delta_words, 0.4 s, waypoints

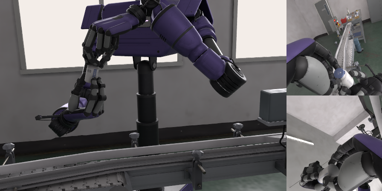R -236 208 1261, 33 -94 -3, 73 27 -63, 38, tips 33 49 218, 41 115 219, 9 111 219, -18 75 98, -39 74 89. L -202 128 1248, -35 94 4, 76 26 59, 14, tips 26 -60 216, 42 -114 220, 10 -87 210, -18 -75 98, -39 -73 89. Camera 1391, -1 22 98, 100 3 0

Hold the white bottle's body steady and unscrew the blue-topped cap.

R right 1 down 1 near 2 cw 1 tipleft 1 close 15t498546484i497477493m500481491r500501500l501500500 L left 1 away 2 ccw 1 open 7t500504500i500496500m500495501r501500500l499500500
